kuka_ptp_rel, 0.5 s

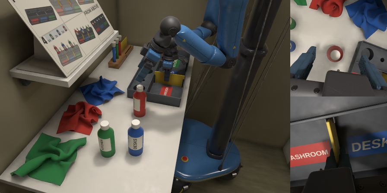R joints -54 -3 100 0 -97 55, 276 60 45, -1 0 -100, -1 -100 0, 8. L joints 30 -18 144 10 -100 -17, 358 337 234, 46 8 -88, 17 -99 0, 94. Torso joints 767. Base. Camera 164 1080 704, 18 -77 -62, -97 -25 3

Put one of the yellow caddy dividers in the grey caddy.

R: PTP_REL {A1 0.00, A2 0.06, A3 0.21, A4 0.00, A5 -0.28, A6 0.00}
R: GRIP(0.2)
L: PTP_REL {A1 -0.06, A2 -0.12, A3 -0.09, A4 -0.03, A5 0.20, A6 0.02}
